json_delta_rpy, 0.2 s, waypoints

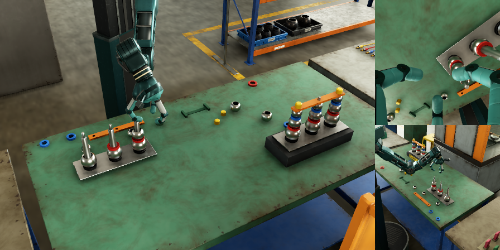R 418 -403 1012, 1 0 -100, -100 7 -1, 52, tips 0 -34 139, 30 17 139, -29 17 139. Base. Camera 1148 -1167 1806, -47 63 -62, 80 60 0

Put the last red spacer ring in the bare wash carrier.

{"arm": {"position": {"x": 36.8, "y": 37.2, "z": -5.2}, "rotation": {"roll": 0.0, "pitch": 0.0, "yaw": 6.0}, "thumb": {"thumb_x": 0.0, "thumb_y": -0.2, "thumb_z": 0.1}, "index": {"index_x": -0.1, "index_y": -0.2, "index_z": -0.2}, "middle": {"middle_x": -0.2, "middle_y": 0.2, "middle_z": -0.2}}, "base": {"forward": -0.1, "left": 0.0, "turn_left": 0.0}}
